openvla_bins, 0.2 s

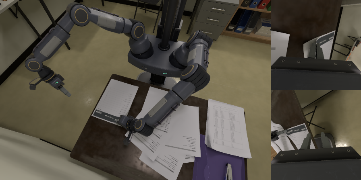R -393 21 799, 38 67 64, -71 -23 66, 31. L -99 191 812, -62 8 78, -64 -62 -45, 2. Base. Camera 834, -1 -49 -87

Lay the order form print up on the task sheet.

128 128 128 128 128 128 72 128 128 128 128 128 128 27 128 128 128
